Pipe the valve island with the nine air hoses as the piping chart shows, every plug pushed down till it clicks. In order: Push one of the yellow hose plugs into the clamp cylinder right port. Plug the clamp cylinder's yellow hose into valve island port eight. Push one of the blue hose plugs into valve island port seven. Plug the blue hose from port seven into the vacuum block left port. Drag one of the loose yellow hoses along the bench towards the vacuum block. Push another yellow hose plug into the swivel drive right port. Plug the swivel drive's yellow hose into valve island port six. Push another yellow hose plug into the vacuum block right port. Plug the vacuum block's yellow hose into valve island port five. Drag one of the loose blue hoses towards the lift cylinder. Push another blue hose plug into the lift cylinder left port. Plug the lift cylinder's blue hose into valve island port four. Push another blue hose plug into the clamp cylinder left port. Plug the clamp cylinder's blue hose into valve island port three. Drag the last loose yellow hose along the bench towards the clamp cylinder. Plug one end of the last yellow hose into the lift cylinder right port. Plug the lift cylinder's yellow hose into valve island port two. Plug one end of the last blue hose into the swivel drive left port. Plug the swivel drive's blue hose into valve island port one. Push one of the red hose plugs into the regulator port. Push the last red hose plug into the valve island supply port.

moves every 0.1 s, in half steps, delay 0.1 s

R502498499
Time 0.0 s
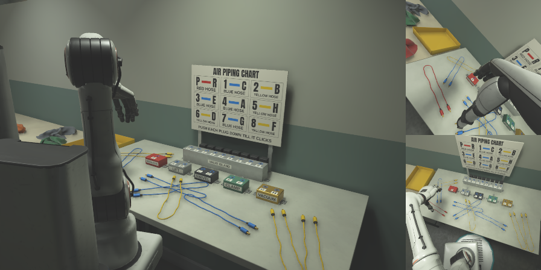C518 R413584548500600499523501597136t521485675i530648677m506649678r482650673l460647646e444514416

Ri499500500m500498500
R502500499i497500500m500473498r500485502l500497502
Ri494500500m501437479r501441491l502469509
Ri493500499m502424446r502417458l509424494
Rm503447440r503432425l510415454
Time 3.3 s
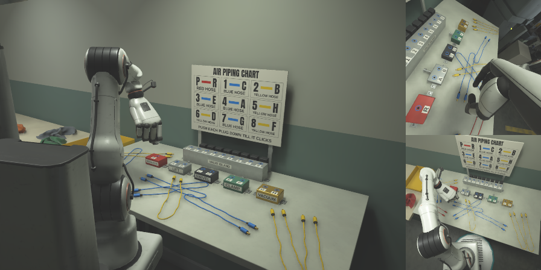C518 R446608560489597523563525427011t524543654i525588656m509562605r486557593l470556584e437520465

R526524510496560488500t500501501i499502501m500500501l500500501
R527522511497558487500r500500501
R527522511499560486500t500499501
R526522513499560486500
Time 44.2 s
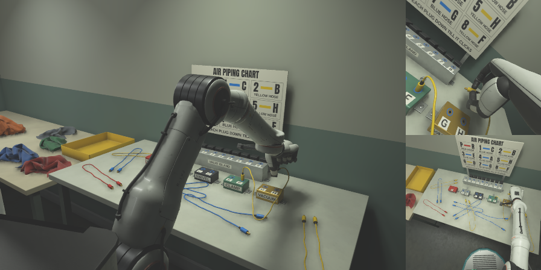C518 R579628534521593529538465585000t525552654i526579656m509564589r485561579l468560572e502532411

R486482543494456464500
R484484541495456463500
R484486541498456463500
R486486540500456462500
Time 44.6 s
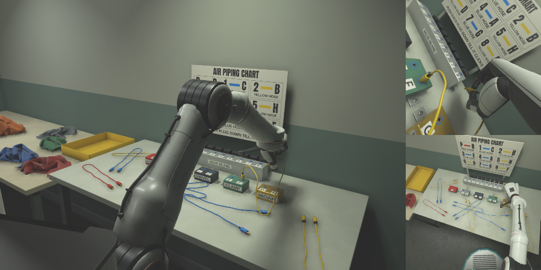C518 R577625544536587533498465594000t525552654i526579656m509564589r485561579l468560572e504535414

R486488537500456459500
R486486537501456460500
R486488537503456459500
R487488538503456459500
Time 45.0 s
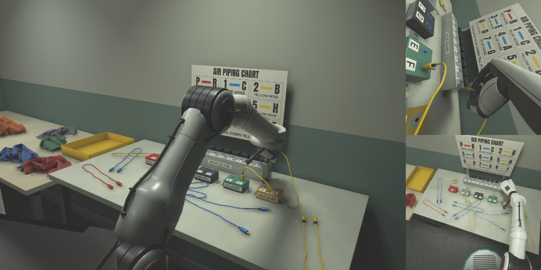C518 R574621554548573548453475585000t525552654i526579656m509564589r485561579l468560572e507540419

R488490536504458458500
R489490534507458458500
R493492529507464464500
R495494522506472472500
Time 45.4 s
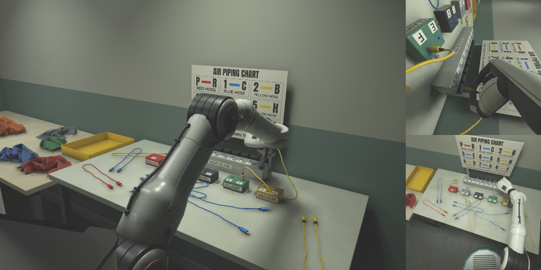C518 R572618563551557564427490567000t525552654i526579656m509564589r485561579l468560572e509545422

R496502514505482483500
R497512505502492493500
R498516501
R500510500498500501500t503512495i503488493
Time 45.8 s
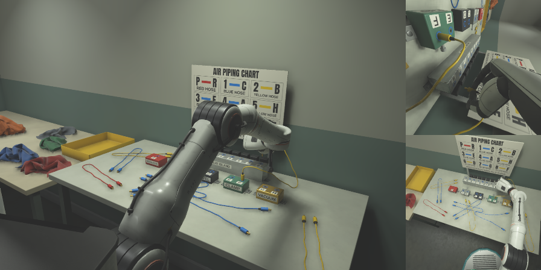C518 R571619567549548573417500556000t525552654i526579656m509564589r485561579l468560572e511549424

R499506498t502508497i501492496m500500499r500500499l501500499
Rt502506498i501493497
Rm499500500l501500500
Rm500500501
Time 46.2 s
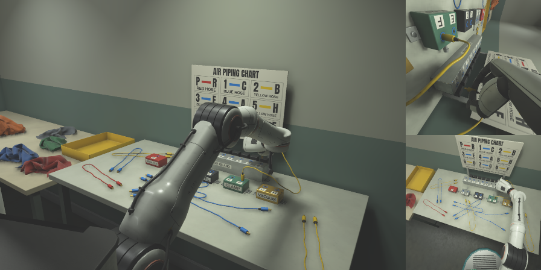C518 R571621567549549572417500556000t525551654i526579657m509564588r485561579l468560571e512550425

hold
hold
hold
R496512501500500497500
R493524503498500494500
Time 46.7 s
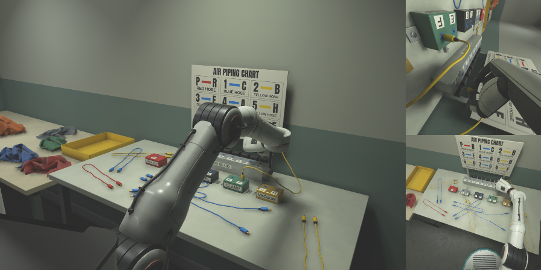C518 R571621567549549572417500556000t525551654i526579657m509564589r485561579l468560572e512550425

R493528503t501508497i501492496
R497516500
R497514497t502507497i501493496
R499512498
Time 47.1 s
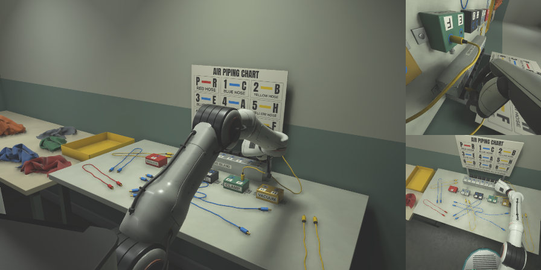C518 R570626568550548572417502556000t525551654i526579657m509564589r485561579l468560572e512551427

R499512498
R499510498t501507497
hold
Rt502508497i502491495
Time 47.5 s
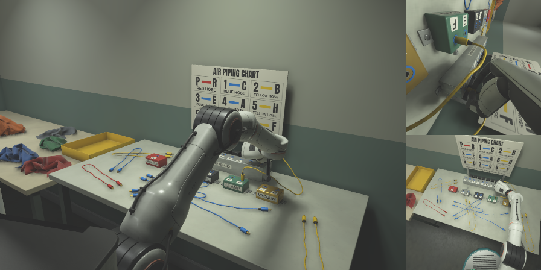C518 R570629568550548572417502556000t526551654i526579657m509564589r485561579l468560572e512552427

Rt502510496i502490494
Rt502512495i502488493
Rt502513494i502487492
Rt503515494i503486492
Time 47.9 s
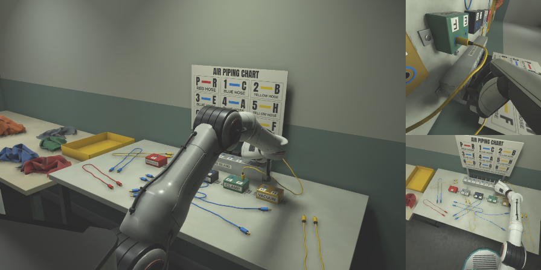C518 R570629568550548572417502556000t525551654i526579657m509564589r485561579l468560572e512552427

Rt503515493i503485491
hold
hold
R500506497
R502512499
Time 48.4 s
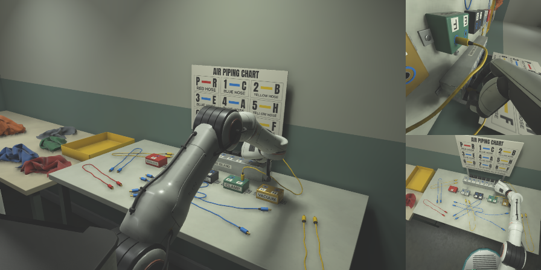C518 R570629568550548572417502556000t525552654i526579656m509564589r485561579l468560572e512552427

R500516500
R499518498
R499518496
hold
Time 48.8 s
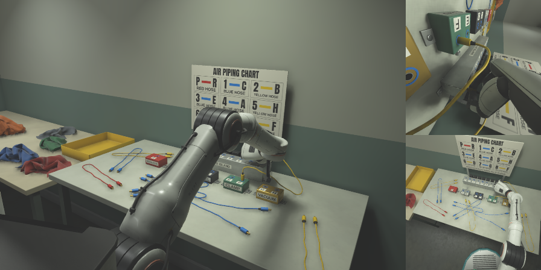C518 R570630568550548572417502556000t524552654i526579656m509564589r485561579l468560572e512553428

R498512494
R498510491
R498512491
R498514491
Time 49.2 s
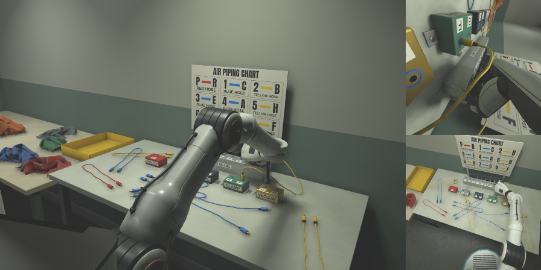C518 R570631568550548572417502556000t524552654i526579657m509564589r485561579l468560572e512553427

hold
R498516494
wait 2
R499508496t502508497i501492496
R497500497t501500500i500499500l500500501
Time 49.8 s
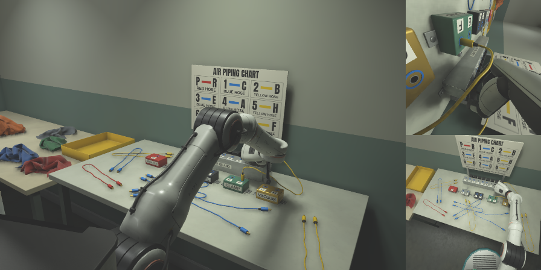C518 R570631567550548572417502556000t524552654i526579657m509564589r485561579l468560572e512553427

R497498497t500499500i500501500l500500501
Rt500498500i500502500l501500500
Rt500498499i500502499l501500500
R497494497t500497500i500503500
R493488488t500494500i499508500m500498506r500498505l501497503
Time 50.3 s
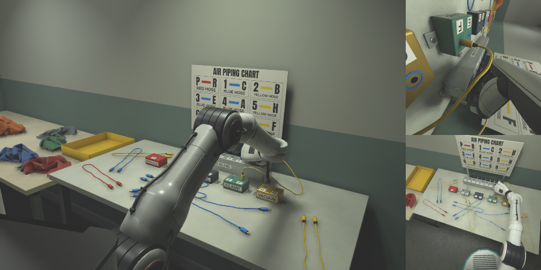C518 R570631567550549572417502556002t524549654i526581657m509564589r485561579l468560572e512553427

R488482482t500496501m500497510l501498504
R483470475i499504500m500497511r500497510l501498508
R481460474m499500509r500499506l501499504
R483458475m499501506r500500505l502497505
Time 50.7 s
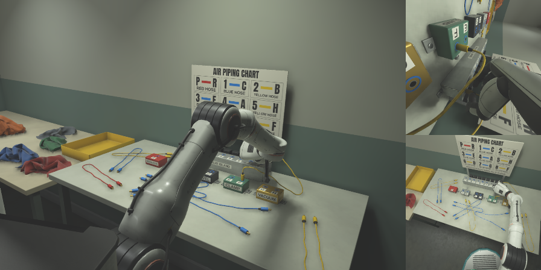C518 R568628564550548572417502556009t524544655i525589657m509561598r486559585l469557577e510548424

R486462480m500501503r500500503l501498504
R493476488m500501502r500500503
Rr500500503
Rr500499502l500501502
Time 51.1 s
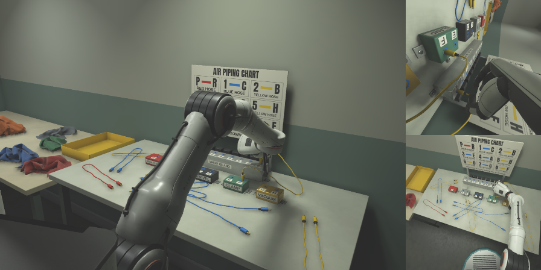C518 R565620560550548572417502556010t524544655i525589657m509562604r486558591l470554583e507542420

Rm500500501r500499502
R497496497
R498488494500504503500
R495480491499512508500
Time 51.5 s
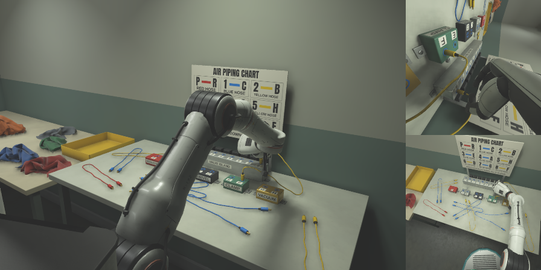C518 R565620560550549572417502556010t524544655i525589657m509562605r486557594l469555585e507541420

R493478485499524518500
R491480479496534527500
R491480473496542534500
R492480471497548538500
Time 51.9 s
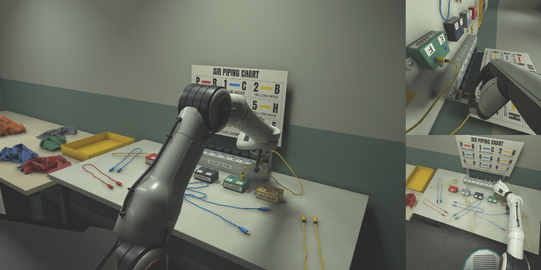C518 R564617556555558560431491571010t524544655i525589657m509562605r486557594l469555585e501535416

R492482468499552540500
R492484468500554536500
R494486467503554536500
R494488467505552535500
